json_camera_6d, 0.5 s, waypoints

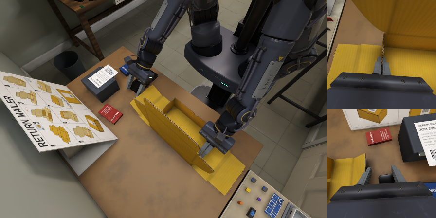R -138 -85 734, -42 76 50, -71 -62 34, 58. L 145 170 607, -42 76 49, -71 -62 34, 2. Base. Camera 643, -2 -47 -88
{"right": {"position": [-0.138, -0.085, 0.734], "rotation": [-0.566, 0.212, -0.797, -0.709, -0.619, 0.338], "gripper": 0.058}, "left": {"position": [0.145, 0.170, 0.607], "rotation": [-0.562, 0.209, -0.800, -0.711, -0.616, 0.339], "gripper": 0.002}, "base": [0.000, 0.000, 0.000]}

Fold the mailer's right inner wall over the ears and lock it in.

{"right": {"position": [-0.115, -0.088, 0.675], "rotation": [-0.566, 0.212, -0.797, -0.709, -0.619, 0.338], "gripper": 0.061}, "left": {"position": [0.145, 0.170, 0.609], "rotation": [-0.569, 0.216, -0.794, -0.710, -0.617, 0.341], "gripper": 0.000}, "base": [0.000, 0.000, -0.001]}
